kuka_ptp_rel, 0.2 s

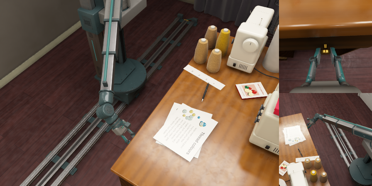R joints 59 75 207 205 46 -58 101, 641 -722 669, 71 0 -71, 0 -100 -1, 29. Torso joints 567. Camera 1084 -1236 1836, -39 53 -75, 84 54 -5

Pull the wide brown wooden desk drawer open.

PTP_REL {A1 1.11, A2 -0.15, A3 -4.5, A4 -4.5, A5 0.25, A6 -0.66, A7 -1.01}
GRIP(10.4)
